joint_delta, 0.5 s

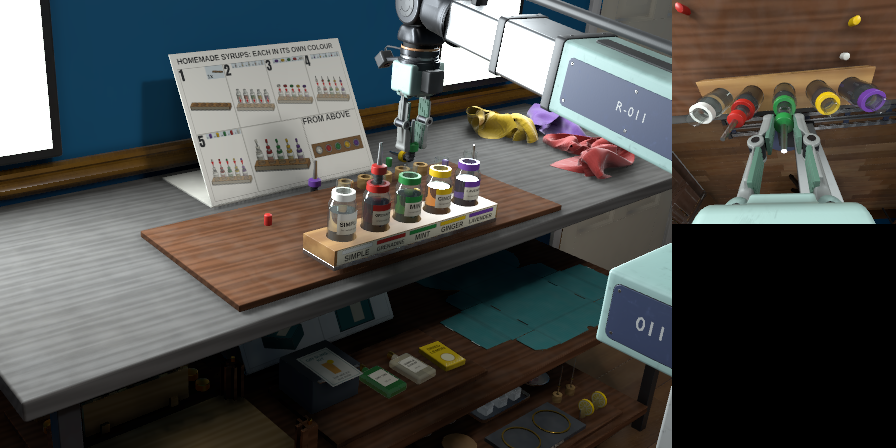R joints 100 96 97 98 0 -96 -6, -60 -642 189, 0 0 -100, -100 7 0, 24. Torso joints 655. Base. Camera 900 277 588, -60 -69 -39, -77 64 5

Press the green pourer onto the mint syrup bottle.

R501477497497500523499477
